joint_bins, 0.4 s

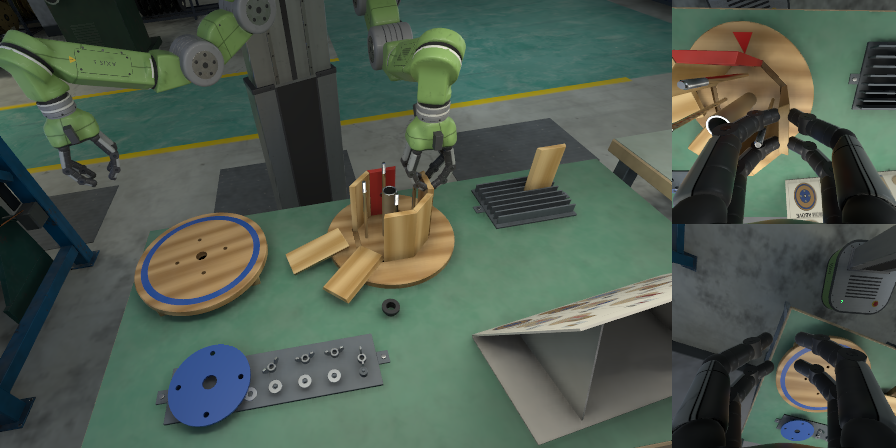R joints 75 -27 80 62 117 151 -54, 175 -558 211, 0 0 -100, -10 99 0, 24, tips 19 -20 147, 18 20 146, -18 20 147, -18 -20 146. L joints -16 2 45 63 122 144 31, 515 77 162, -1 1 -100, 30 95 0, 5, tips 19 10 146, 18 -11 146, -18 -11 146, -18 11 145. Torso joints 810. Base. Camera 1041 -330 660, -68 25 -68, 42 90 -9

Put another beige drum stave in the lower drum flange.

128 128 128 128 128 128 128 49 128 128 128 128 128 128 128 128 128 128 128 128 128 129 120 131 135 119 135 0 128 128 128 128 128 128 128 128 128 128 128 128 128 128 128 128
